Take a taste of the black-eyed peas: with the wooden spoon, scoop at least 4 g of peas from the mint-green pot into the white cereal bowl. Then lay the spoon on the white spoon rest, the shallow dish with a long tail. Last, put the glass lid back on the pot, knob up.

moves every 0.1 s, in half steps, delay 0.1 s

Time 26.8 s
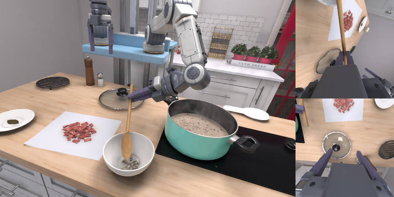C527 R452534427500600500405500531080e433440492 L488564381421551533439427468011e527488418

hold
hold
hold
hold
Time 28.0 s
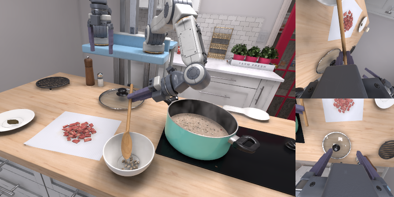C527 R452534427500600500405500531080e433440492 L488564381421551533439427468011e527488418

hold
hold
hold
hold
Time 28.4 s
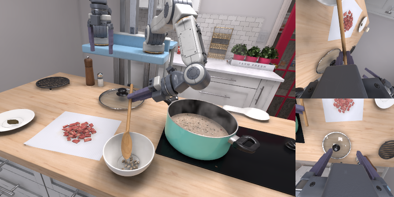C527 R452534427500600500405500531080e433440492 L488564381421551533439427468011e527488418

hold
hold
hold
hold
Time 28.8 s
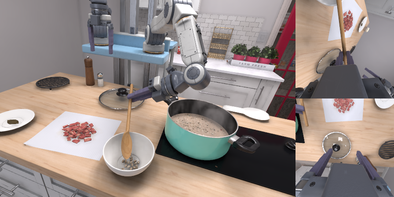C527 R452534427500600500405500531080e433440492 L488564381421551533439427468011e527488418

hold
hold
hold
hold
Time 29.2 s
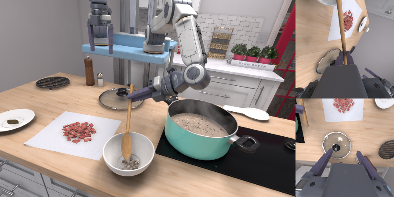C527 R452534427500600500405500531080e433440492 L488564381421551533439427468011e527488418

hold
hold
hold
hold
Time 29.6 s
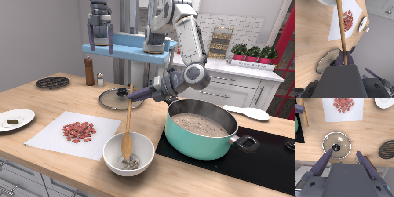C527 R452534427500600500405500531080e433440492 L488564381421551533439427468011e527488418

hold
hold
hold
hold
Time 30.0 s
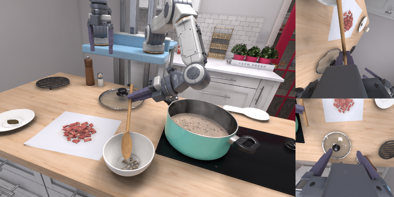C527 R452534427500600500405500531080e433440492 L488564381421551533439427468011e527488418

hold
hold
hold
hold
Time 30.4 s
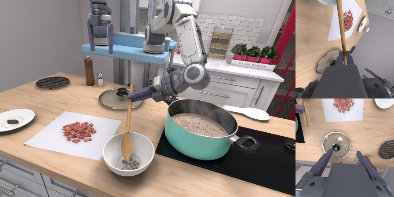C527 R452534427500600500405500531080e433440492 L488564381421551533439427468011e527488418

hold
hold
hold
hold
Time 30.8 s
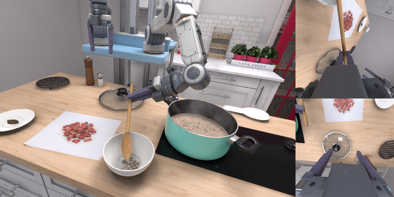C527 R452534427500600500405500531080e433440492 L488564381421551533439427468011e527488418

hold
hold
hold
hold
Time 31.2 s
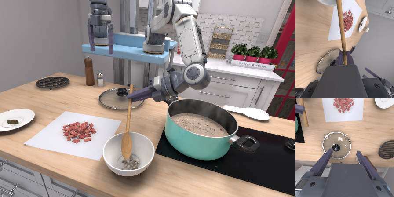C527 R452534427500600500405500531080e433440492 L488564381421551533439427468011e527488418

hold
hold
hold
hold
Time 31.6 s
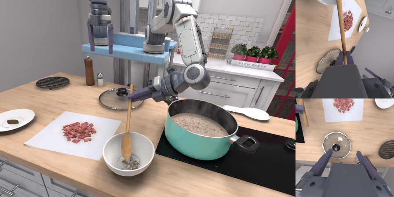C527 R452534427500600500405500531080e433440492 L488564381421551533439427468011e527488418

hold
hold
hold
hold
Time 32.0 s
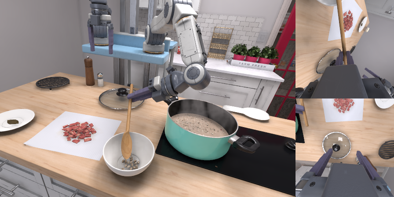C527 R452534427500600500405500531080e433440492 L488564381421551533439427468011e527488418

hold
hold
hold
hold
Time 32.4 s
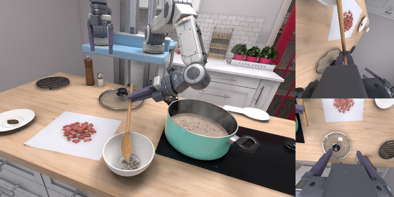C527 R452534427500600500405500531080e433440492 L488564381421551533439427468011e527488418

hold
L505472503500500497500
L515446509499502493500
L539426523498502478500
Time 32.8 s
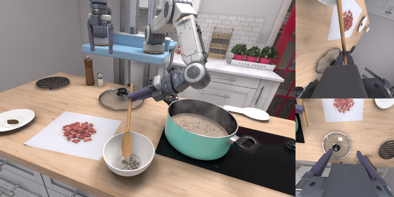C527 R452534427500600500405500531080e433440492 L489562381421552533439428468011e527487418

L563426537497504467500
L583430546496504457500
L594434553497506454500
L600444556497506451500
